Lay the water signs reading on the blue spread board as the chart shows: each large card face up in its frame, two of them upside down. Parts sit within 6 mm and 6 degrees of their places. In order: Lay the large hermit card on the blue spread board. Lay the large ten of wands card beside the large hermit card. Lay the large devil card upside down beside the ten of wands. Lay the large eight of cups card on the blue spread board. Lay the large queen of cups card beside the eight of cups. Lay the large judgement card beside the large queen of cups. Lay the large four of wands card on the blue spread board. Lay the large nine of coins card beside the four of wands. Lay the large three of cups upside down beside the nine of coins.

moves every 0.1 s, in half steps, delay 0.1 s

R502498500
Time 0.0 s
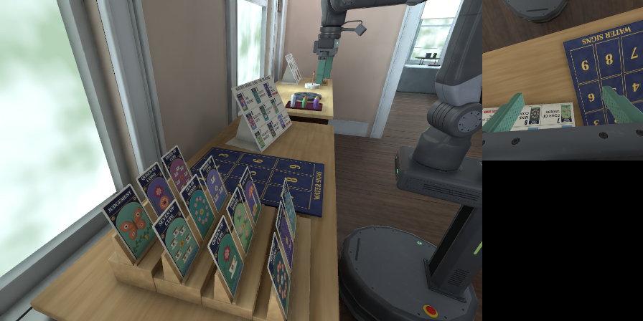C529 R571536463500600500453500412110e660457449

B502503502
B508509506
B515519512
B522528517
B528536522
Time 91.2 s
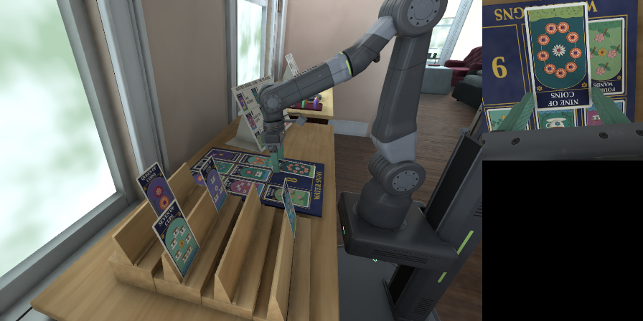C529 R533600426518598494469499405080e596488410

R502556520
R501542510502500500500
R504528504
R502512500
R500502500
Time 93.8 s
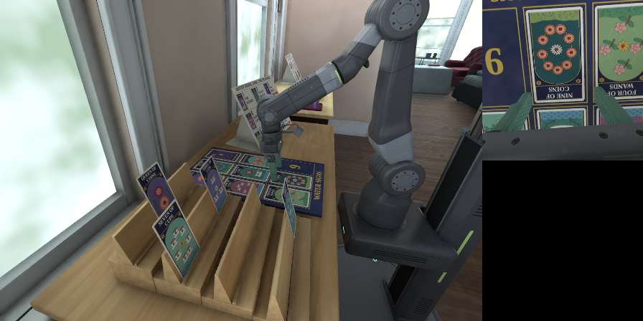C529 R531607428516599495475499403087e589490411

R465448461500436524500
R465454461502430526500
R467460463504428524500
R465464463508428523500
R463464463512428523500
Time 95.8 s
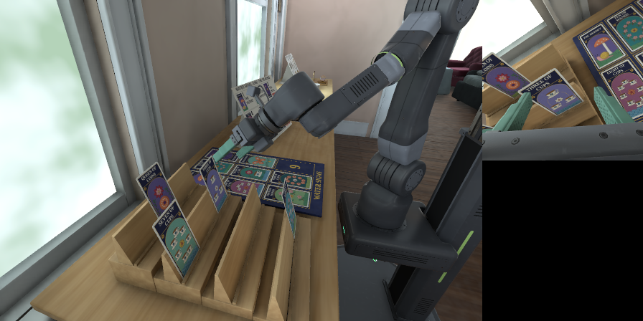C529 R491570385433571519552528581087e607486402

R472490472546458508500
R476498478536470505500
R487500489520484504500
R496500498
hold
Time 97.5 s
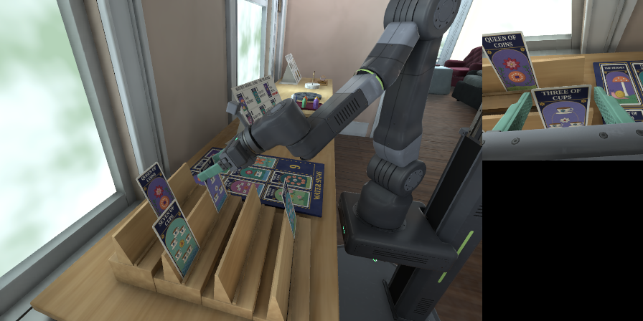C529 R479576382424561521526500597087e594489397

hold
R502500500500500500497
hold
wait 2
R500498502500500500497
R500498502500500500497
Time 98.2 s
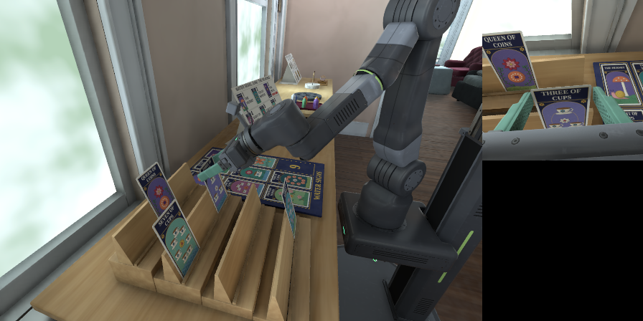C529 R479576382424562521526500597083e593489397

hold
R502498500500500500497
hold
R502500500500500500497
R502500502
hold
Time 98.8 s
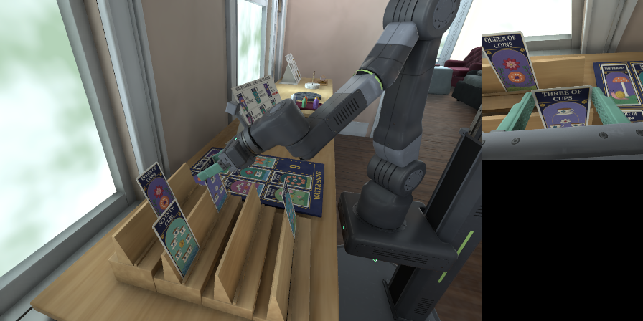C529 R479576382424561521526500597080e593489397

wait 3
R502500502
hold
hold
R505488510498500500500
R511480519494504502500
R523482536478518504500
R536492549463530505500
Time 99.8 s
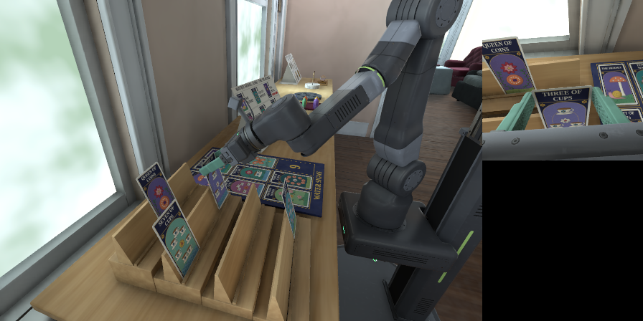C529 R480574385424562520529504596080e596489398

R544500556453540506500
R544508552447544506500
R544512548446546502500
R544514548448548500500
R546516548450548500500
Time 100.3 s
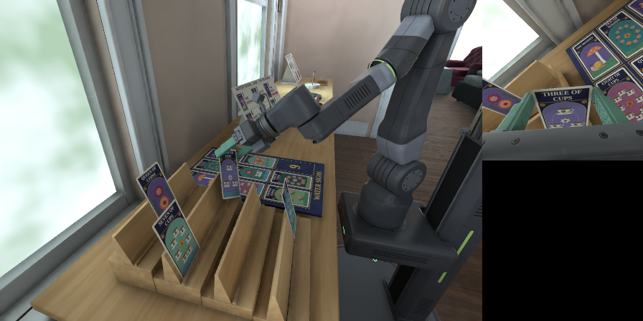C529 R492575398429568519560545566080e607486404

R549518546452548498500
R543516539460542497500
R534514531470534498500
R521508518482520499500
hold
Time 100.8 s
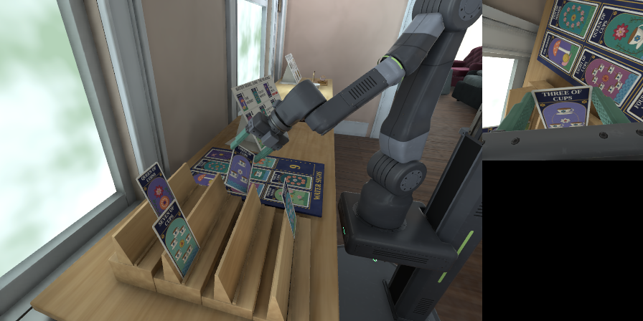C529 R503579409436575518577561518080e615485407

hold
hold
hold
R517506515488514499500
R534512529474530498500
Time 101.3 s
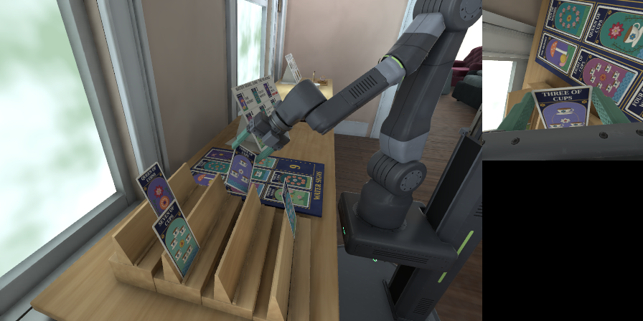C529 R503580409437576518578561515080e616485408

R549518540464544497500
R559522547458552497500
R564524549458556497500
R565526547458558497500
R565528545460560495500
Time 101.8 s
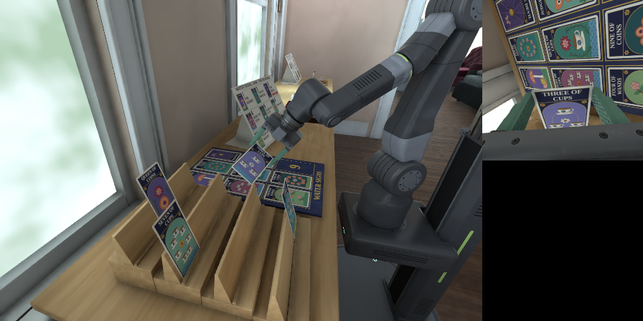C529 R518585421446583515573555458080e624485410

R567528545462562493500
R567528543464562493500
R567528541466562493500
R565528537468562494500
R566528535468564494500
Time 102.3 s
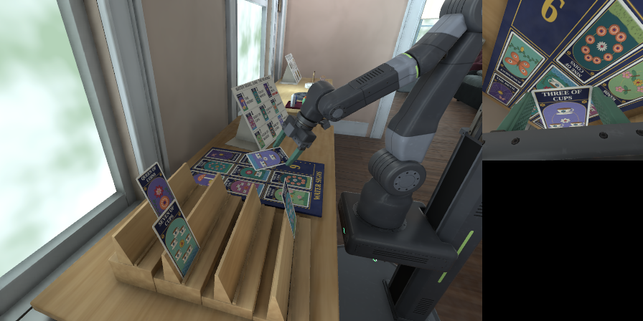C529 R536593432459590512534528410080e633486409

R567530537470564494500
R569534537475564492500
R574540534479558492500
R572542532482546495500
R560544527490530497500
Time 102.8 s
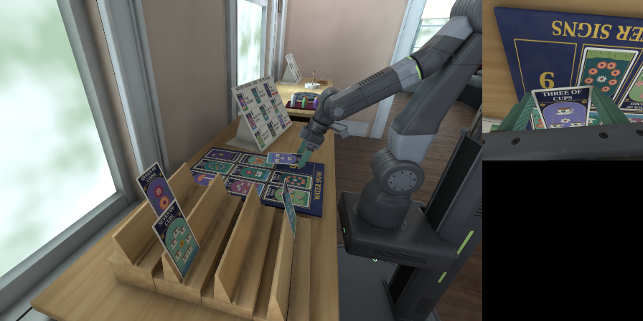C529 R556603442470595509479503402080e636486406

R545542519496514500500
R527534510500504500500
R514526505
R504514502
hold
